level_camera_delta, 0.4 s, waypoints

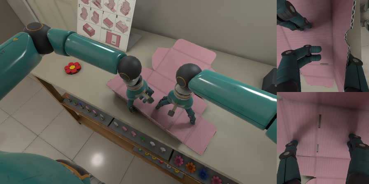R 130 544 277, 0 100 1, -85 -1 53, 126, tips 0 -78 144, 12 76 146, -12 75 146. L -11 532 325, 12 99 9, -77 15 -63, 36, tips 0 42 147, 12 -11 126, -12 -11 126. Base. Camera 1320, -4 81 58, 100 4 0

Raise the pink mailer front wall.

R499510496499497500481t500515501i500486501m500487500 L515488524501518500517t500505500i500474518m500474518 B501500500
